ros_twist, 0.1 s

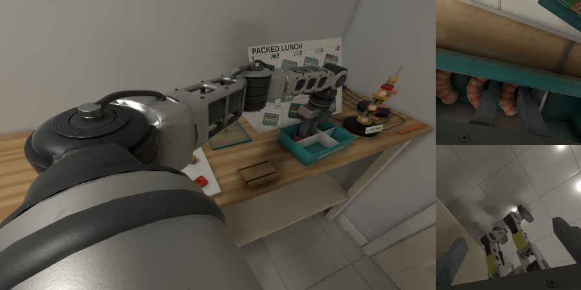R 330 -279 268, 0 0 -100, -50 -87 0, 110. L 606 330 19, -1 0 -100, 100 -10 -1, 24. Base. Head 59 43. Camera 83 72 416, 38 63 -68, 86 -51 0

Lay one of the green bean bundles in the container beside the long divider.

right_twist: {linear: {x: 0.000, y: 0.000, z: 0.000}, angular: {x: 0.00, y: 0.00, z: 0.00}}
right_gripper: {position: 0.110}
left_twist: {linear: {x: 0.000, y: 0.000, z: 0.070}, angular: {x: 0.00, y: 0.00, z: 0.00}}
left_gripper: {position: 0.024}
cmd_vel: {linear: {x: 0.000, y: 0.000}, angular: {z: 0.00}}
head: {pan: 0.00, tilt: 0.00}
